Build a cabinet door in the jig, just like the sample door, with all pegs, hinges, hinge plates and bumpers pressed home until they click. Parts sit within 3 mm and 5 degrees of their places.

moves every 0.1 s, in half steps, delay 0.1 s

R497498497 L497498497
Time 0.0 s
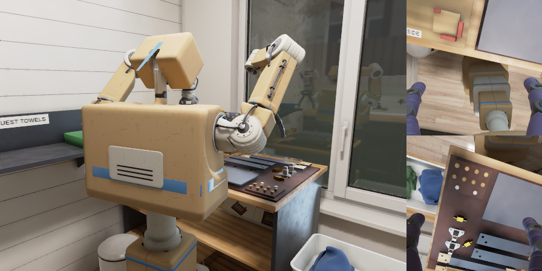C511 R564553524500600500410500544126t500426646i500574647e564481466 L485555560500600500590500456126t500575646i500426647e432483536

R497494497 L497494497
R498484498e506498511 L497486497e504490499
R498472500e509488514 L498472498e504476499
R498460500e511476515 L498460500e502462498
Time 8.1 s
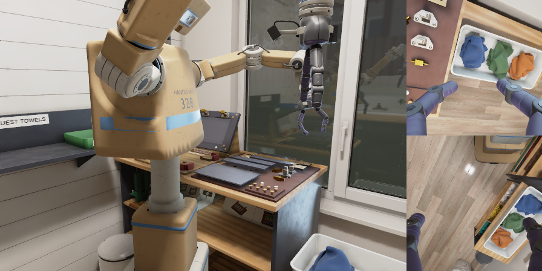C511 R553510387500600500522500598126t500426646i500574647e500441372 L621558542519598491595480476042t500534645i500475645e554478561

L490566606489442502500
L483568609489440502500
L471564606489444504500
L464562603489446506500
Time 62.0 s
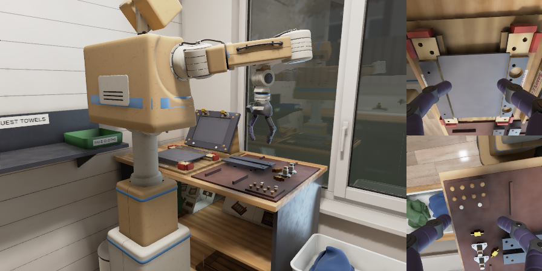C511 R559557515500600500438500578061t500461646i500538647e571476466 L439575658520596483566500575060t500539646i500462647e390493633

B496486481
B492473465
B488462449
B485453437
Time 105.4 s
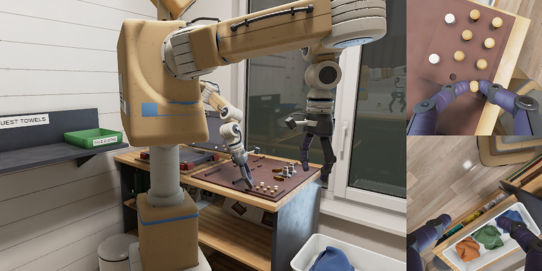C511 R571557415500600500484500599061t500461646i500538647e558476366 L550604517536593488468500405009t500513646i500487646e507513571

L496454518500494500500
L492450537500484500500t500495498i500507498
L483450572500466500500
L469460598500450500500t500494498i500508497
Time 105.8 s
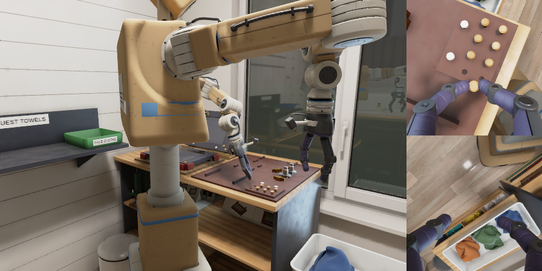C511 R571557415500600500484500599061t500461646i500538647e558476366 L549596522537592491476500403010t500513646i500486646e507509575

L458472612502438500500i500510496
L449480614502434502500t500493498i500511496
L442486608500434502500t500492497
L435490603502432500500i500512496e470482535
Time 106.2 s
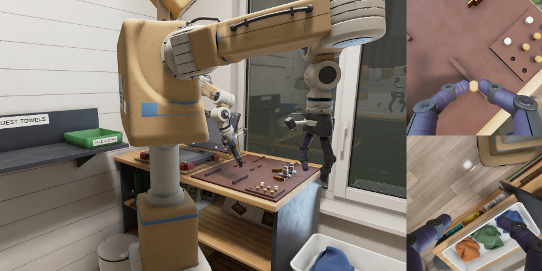C511 R571557415500600500484500599061t500461646i500538647e558476366 L541590544537593506518500402009t500513646i500487646e499504586

L428494597502432500500t500493497i500511496e480470524
L423498592502432500500t500494497i500510496e488462516
L417500584502432502500t500495498i500508497e491464514
L409500581502430502500i500507497e488468516
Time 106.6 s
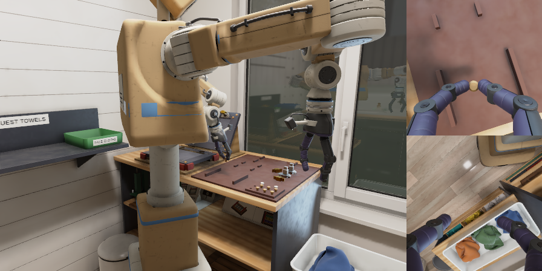C511 R571557415500600500484500599061t500461646i500538647e558476366 L526589564531592523561499421009t500513646i500487647e493499592

L403502573502430502500i500508497e483482515
L398506566502432502500e480484518
L391508559502432502500t500494498i500509497e473494519
L384508553502432502500e461504520
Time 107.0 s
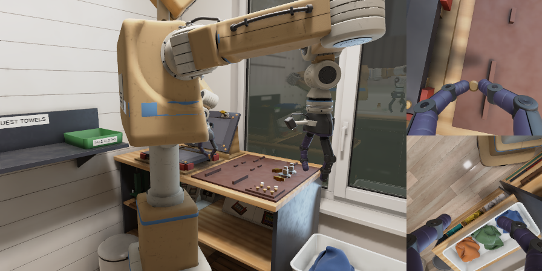C511 R571557415500600500484500599061t500461646i500538647e558476366 L503591580514593535593500464010t500513646i500486647e486494598

L387510541502438502500e454510523
L393512532500444500500e449510520
L414512520500458500500t500495498i500508497
L441512510500472502500t500496498i500507497
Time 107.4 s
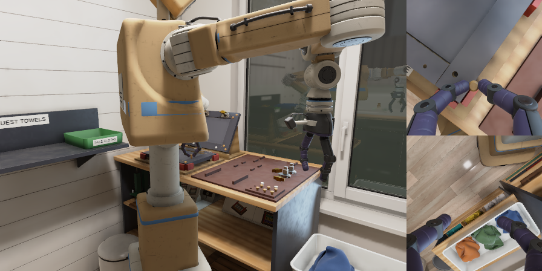C511 R571557415500600500484500599061t500461646i500538647e558476366 L484593587501593538600499499010t500513646i500486647e478495601

L471506502502486502500t500497499i500505498
L490502500
hold
hold
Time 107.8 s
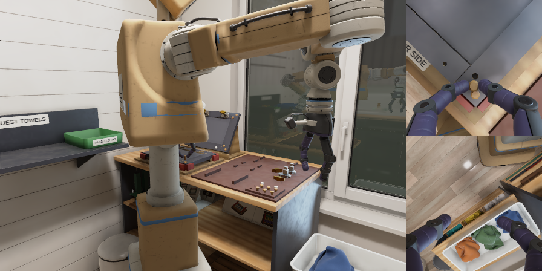C511 R571557415500600500484500599061t500461646i500538647e558476366 L479594588497592538600500508010t500513646i500486647e475497603

hold
hold
L498498498
L499498496
hold
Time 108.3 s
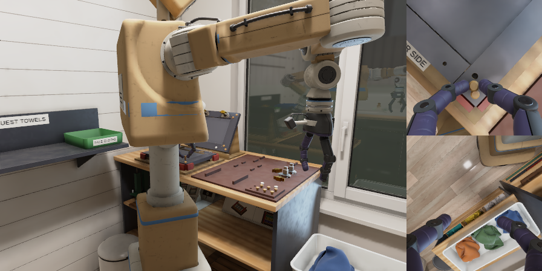C511 R571557415500600500484500599061t500461646i500538647e558476366 L479594588497592538600500508010t500513646i500486647e476497602

hold
hold
L497502512
L497506524
